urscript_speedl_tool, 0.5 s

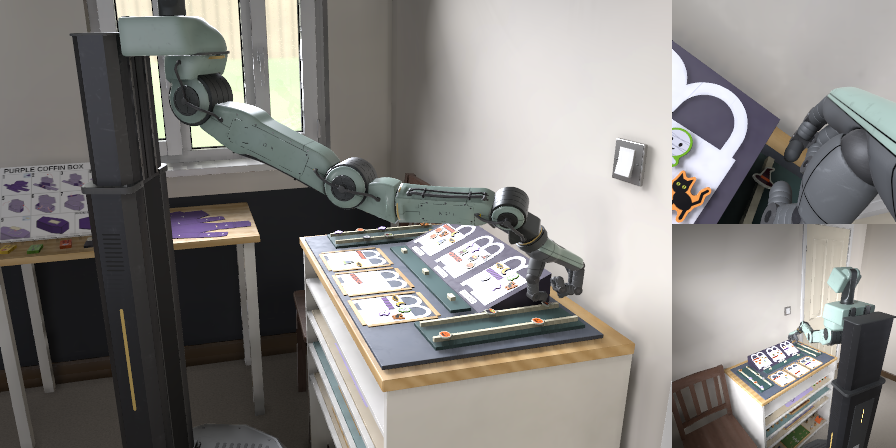R 467 576 1244, 3 100 0, 97 -3 23, 13, tips 22 33 129, 23 79 130, 8 52 89, -13 48 79. Base. Camera 619, -1 30 95, 100 2 0

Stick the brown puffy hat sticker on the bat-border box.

speedl(in_tool([0.012, -0.002, 0.001, -0.02, 0.02, -0.06]), a=5)
rq_move(226)
set_thumb([0.000, 0.000, 0.000])
set_index([0.000, 0.000, 0.000])
set_middle([0.000, 0.000, 0.000])
set_ring([0.000, 0.000, 0.000])
set_base([0.000, 0.000, 0.000])
